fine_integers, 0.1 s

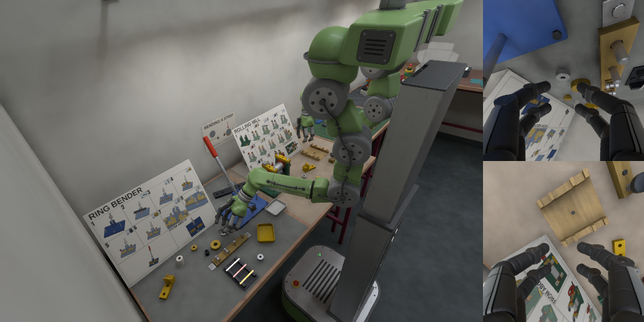R 421 -288 110, 0 0 -100, -87 49 0, 39, tips 18 -27 146, 18 27 146, -18 28 147, -18 -27 146. L 335 428 54, 24 63 -74, -92 39 3, 36, tips 18 26 147, 18 -26 146, -18 -26 146, -18 26 147. Base. Camera -222 800 841, 60 -55 -58, -71 -70 -7
42069,-28849,11038,15903,-27071,19,3868,1826,-2731,14646,1842,2737,14628,-1842,2769,14681,-1842,-2748,14626,33490,42847,5359,-13684,20791,5603,3647,1813,2617,14667,1842,-2630,14648,-1842,-2576,14644,-1842,2577,14657,0,0,0

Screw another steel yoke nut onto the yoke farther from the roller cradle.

42079,-28844,11038,15899,-27064,11,3844,1819,-2763,14642,1842,2753,14626,-1842,2742,14678,-1842,-2782,14618,33750,42915,5839,-13029,22515,5091,3736,1812,2625,14666,1842,-2717,14695,-1842,-2549,14660,-1842,2611,14647,3,-3,0
